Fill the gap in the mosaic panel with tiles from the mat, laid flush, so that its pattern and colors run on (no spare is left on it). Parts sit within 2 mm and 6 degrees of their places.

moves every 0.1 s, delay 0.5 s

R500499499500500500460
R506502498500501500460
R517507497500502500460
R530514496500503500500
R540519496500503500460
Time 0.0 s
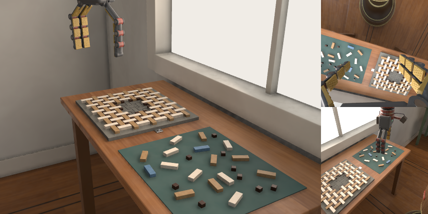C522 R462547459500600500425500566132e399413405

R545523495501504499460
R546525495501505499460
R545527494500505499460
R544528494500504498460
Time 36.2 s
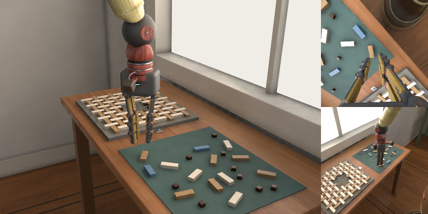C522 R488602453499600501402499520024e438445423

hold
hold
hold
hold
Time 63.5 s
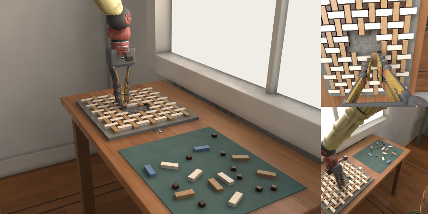C522 R465605533500600499413500451015e424466465

R501498497
R502498497
hold
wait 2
R499501499
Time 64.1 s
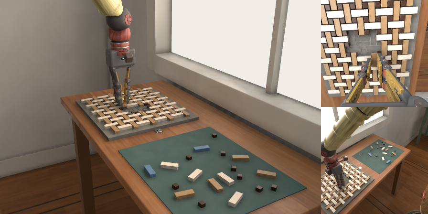C522 R465605533500600500413500451015e424466465

R499503499500499500500
R500504498
R500502499500500500505
hold
R500498499
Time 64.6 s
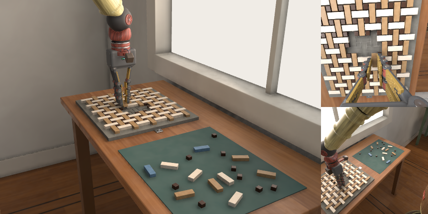C522 R466605533500600500413500451015e424466465

hold
hold
hold
hold
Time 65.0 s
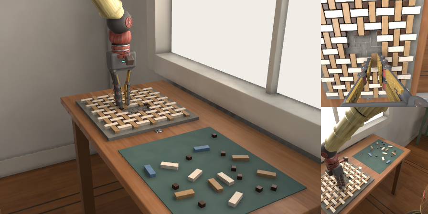C522 R465607533500600499413499451015e424468465

hold
R495496495
R490494493
R491495494
R495499496
R498502498
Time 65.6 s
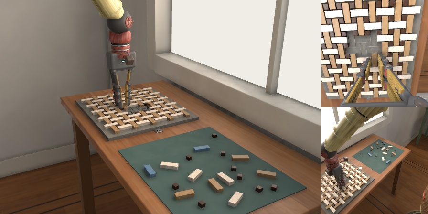C522 R466607533500600499413500451020e424468465

R499503498
R500501499
hold
hold
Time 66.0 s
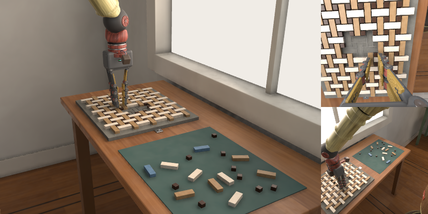C522 R463606531500600499413500451020e423465464

R501492497501501500504
R503484493501503500500
R509480481500507500500
R516484468500510500500
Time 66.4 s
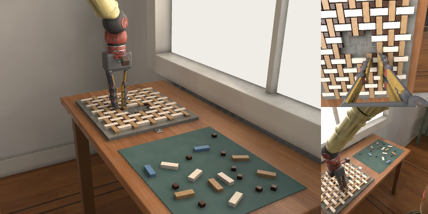C522 R462607531500600499413500451020e423466465

R523490458500512500500
R527494453500513500500
R528497451499513500500
R527498450499513500500
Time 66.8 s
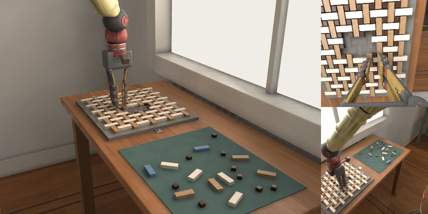C522 R463605530500600500412500453020e423463463

R527498450500514500500
R527499450500514500500
R528498450499513500500
R527499450499513500500
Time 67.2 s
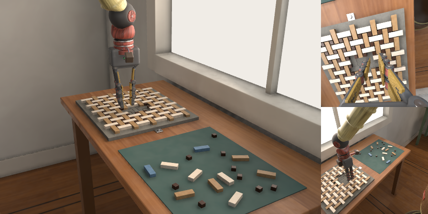C522 R472600514500600500405500468024e427456454

R527498450499513499500
R527499450499513499500
R527498451499513500500
R527498451499513500500
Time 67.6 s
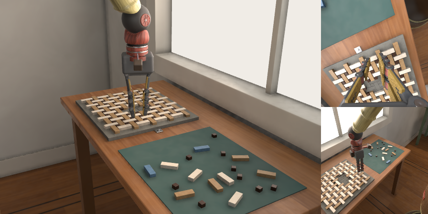C522 R484600493500600501401500488024e434452442

R527498451499513499500
R526499450500514499500
R526498451500514500500
R526499452499513500500
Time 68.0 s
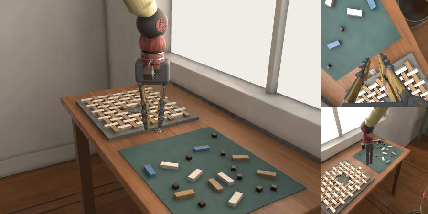C522 R496600472500600500400500508024e441450431

R523501457499513499500
R519505464499513499500
R514509474499512499500
R509512483499511500500
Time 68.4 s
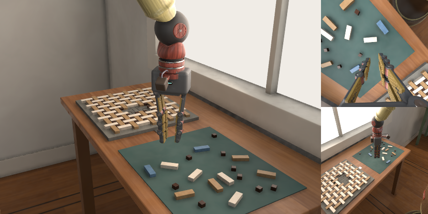C522 R508600450500600501404499528024e448450419

R504511492499508500500
R501508497499505499500
hold
R497500500
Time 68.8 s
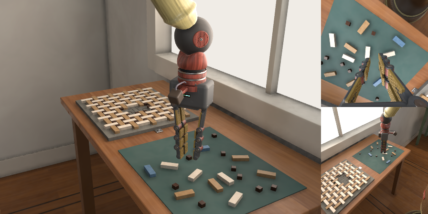C522 R519602432499600501412499547024e454452409

R498498500
hold
hold
hold
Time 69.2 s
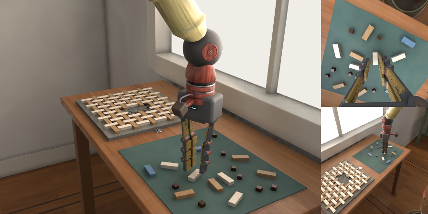C522 R522606427499600500418499557024e458456407

R498498501
hold
hold
hold
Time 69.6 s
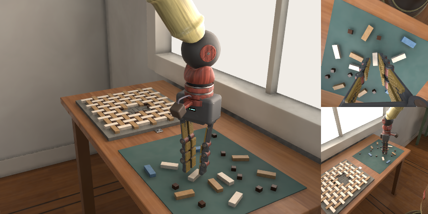C522 R522607427500600500418500558024e457456408

R498502500
R498506500
R498507501
R499504501
R499501500
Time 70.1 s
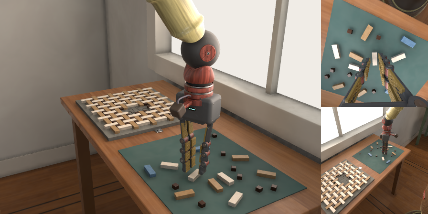C522 R521607427500600500418500558024e457456408

hold
hold
R499498500501500500488
hold
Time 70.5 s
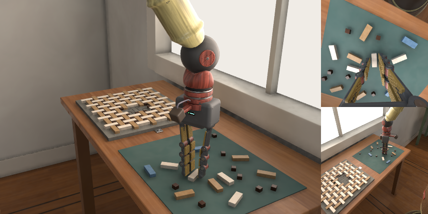C522 R521610427499600500418500558024e458458408

hold
hold
hold
hold
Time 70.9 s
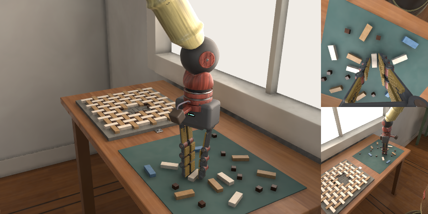C522 R521611427500600500418500558024e459459408

hold
hold
R499490500
R498482503500501500500
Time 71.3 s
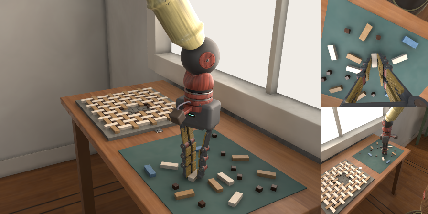C522 R521611427500600500418499558016e459459408

R494475514500503500500
R488476526499504500500
R485482539499505500500
R483491547500505500500
R482496551500505500500
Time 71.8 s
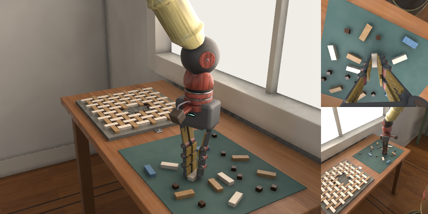C522 R521611427499600500418499558015e458458408

R481498551501505500500
R481498550501505500500
R481498550501506500500
R480498550501506500500
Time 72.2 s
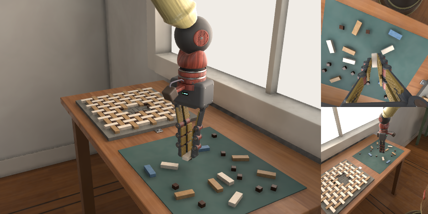C522 R518601435500600500421500561015e453452413

R481499550501505500500
R482498551501505500500
R481498550501505501500
R481498550501505501500
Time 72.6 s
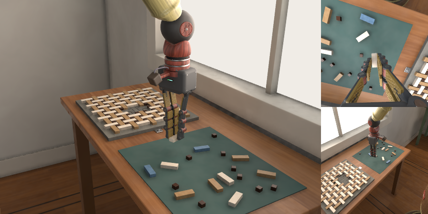C522 R510600460500600499427500568015e448453425

R481498550501505500500
R482498550501505500500
R481499549501505500500
R482498550501505500500
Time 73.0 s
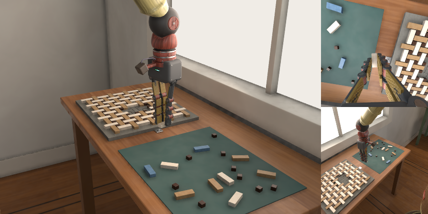C522 R502600482500600499433501574015e443455437

R482499549501505500500
R484500543501505500500
R487503535501505500500
R491506526501505500500
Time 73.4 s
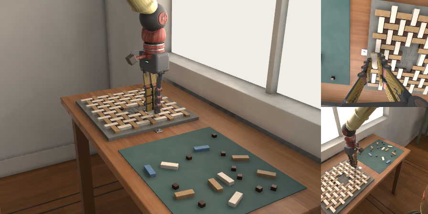C522 R495600501500600499438500578015e438460448

R493508517501505500500
R497508508
R499505503501502500500
hold
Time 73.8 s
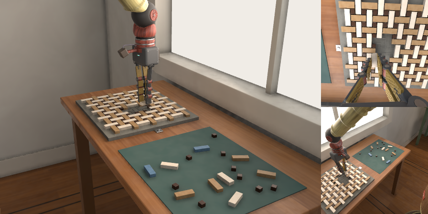C522 R486601525500600499445501583015e434467459

R500499498501500500500
hold
R500498498
hold
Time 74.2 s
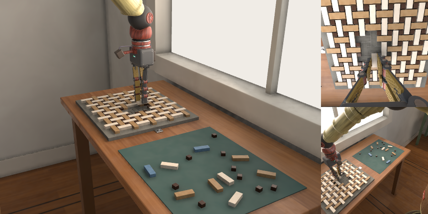C522 R483604534500600499450501587015e433473464

R500498499
R500498498
R501498498
hold
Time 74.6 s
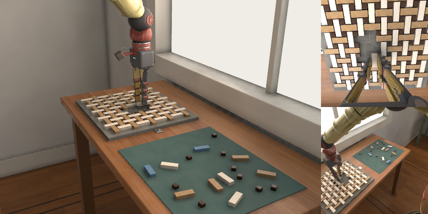C522 R483605534500600500451500587015e433474464

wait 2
R500500498
R500502498
R500503498
R500501499500500500505
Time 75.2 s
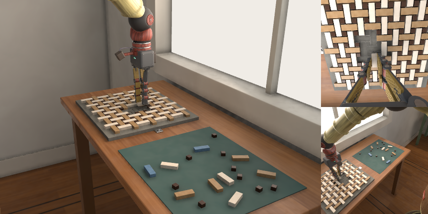C522 R483605534500600500451500587015e433474464

hold
hold
hold
R499499498
hold
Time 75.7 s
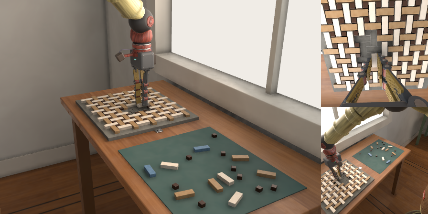C522 R483607534500600500451500587015e433475464

hold
R500498499
hold
R500497500
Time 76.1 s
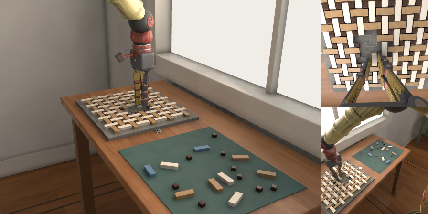C522 R483607534500600500451500587020e433475464

R497495504
R495494508
R495497507
R498500503
R500502500
R500501499
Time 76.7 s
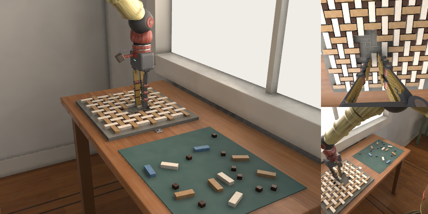C522 R483607534500600500451500587020e433475464

R500500498
hold
hold
hold
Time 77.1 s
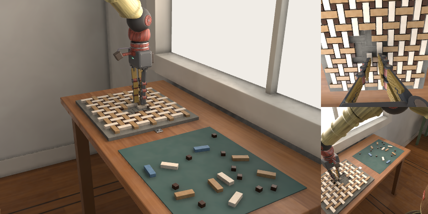C522 R481606537500600500451500587020e432476466

hold
R499499498
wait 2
R501492496500501500504
R504485493
R513480484500503500500
R521483472500504500500
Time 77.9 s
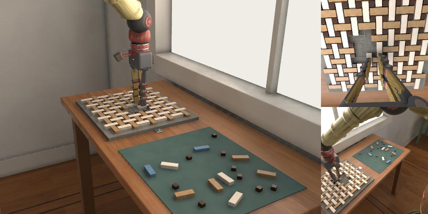C522 R482607537500600500451500587020e432477466

R528489463500505500500
R531494459500506500500
R532498457500506500500
R533498457500506500500
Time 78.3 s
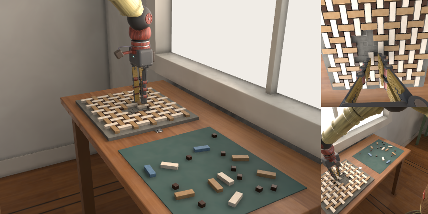C522 R483604535500600500452500588021e432474465

R533498457500506500500
R533497457500506500500
R532498457499506500500
R532499457499506500500
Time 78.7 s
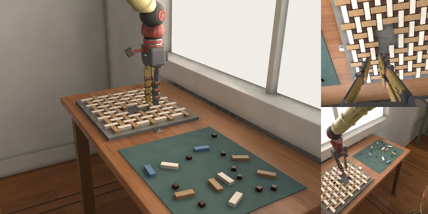C522 R495600520500600500459500591024e438468457

R532499457499506499500
R533498457500506499500
R532498458500506500500
R532498458499505500500
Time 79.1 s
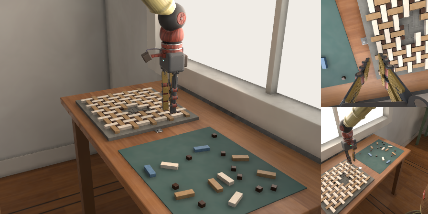C522 R510600502499600501468499595024e446466447

R532498458499505499500
R532498458500506499500
R531499457500506500500
R531499458499506499500
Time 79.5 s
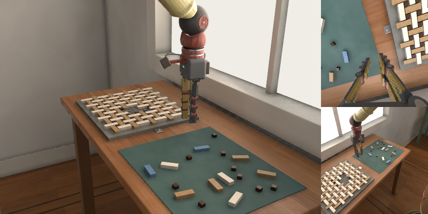C522 R524600484499600501477499597024e453467437

R528502463499506499500
R524504469500506499500
R517509477500506499500
R510512484499505499500
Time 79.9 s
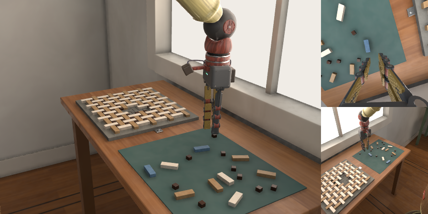C522 R539600465499600501485499599024e461469427

R504511492499503499500
R501507498
R499503500500501500500
hold
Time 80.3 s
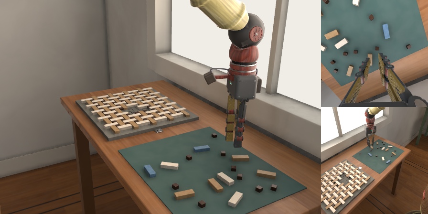C522 R551602450499600501494499600024e468474419

hold
hold
hold
hold
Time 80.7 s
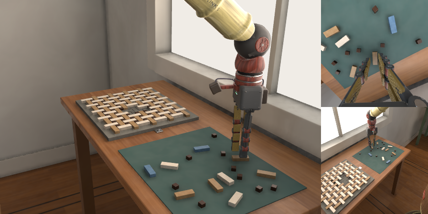C522 R553607447500600500498500600024e470479417

hold
R497497501
hold
R498497501
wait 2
R499502500
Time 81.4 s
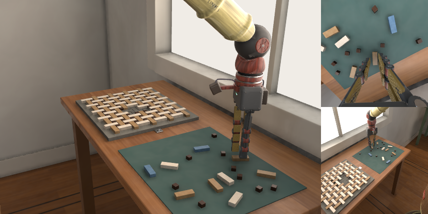C522 R553608447499600500498500600024e471479417

R499506500
R498506500
R498504500
hold
R498500499
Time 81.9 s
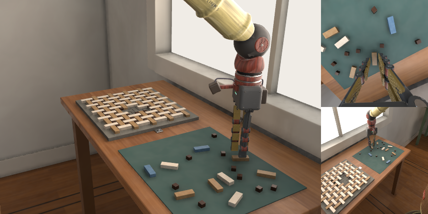C522 R553607448499600500498500600024e470479417

R499498499500500499488
hold
R498498500500500500500
hold
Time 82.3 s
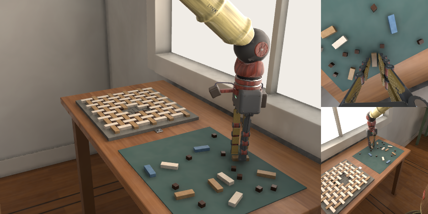C522 R553610448499600500498500600024e471481418

hold
R499498500
hold
hold
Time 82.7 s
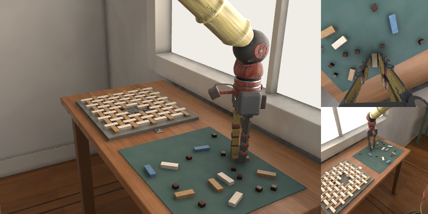C522 R553611448500600500498500600024e471481418

hold
hold
R498490500500501500500
R496481502500503500500
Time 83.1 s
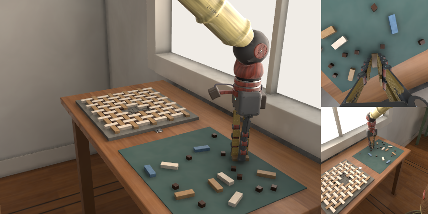C522 R553611448500600500498500600015e471481418

R489474511500506500500
R479475521500509500500
R470482530500511500500
R465490536500513500500
R464495539500513500500
R463497539500513501500
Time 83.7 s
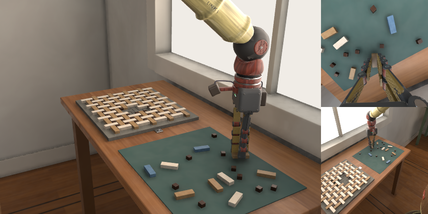C522 R553608448500600500500500600015e470479418

R463498539500513501500
R463498539501512500500
R462498539501512500500
R462498539500513500500
